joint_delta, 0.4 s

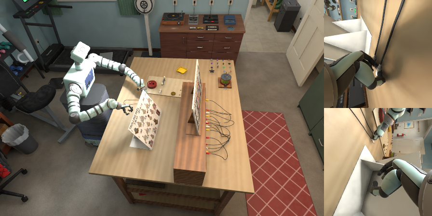R joints 61 84 -48 115 70 -52 5, 591 -304 128, 53 -35 -77, 56 83 1, 10, tips 14 23 91, 15 56 92, 5 37 62. L joints 78 22 -56 56 78 -45 -41, 701 -24 1, 57 6 -82, -10 100 0, 2, tips 15 -28 90, 15 -49 91, 6 -37 56. Torso joints 172. Base. Camera 1076 -1309 1413, -13 64 -76, 99 13 -6

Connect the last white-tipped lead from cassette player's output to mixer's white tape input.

R500501500501500500501499t500500500i499501500m500500499 L512526503553480476550498t501496499i501504499m500499497 B500500500
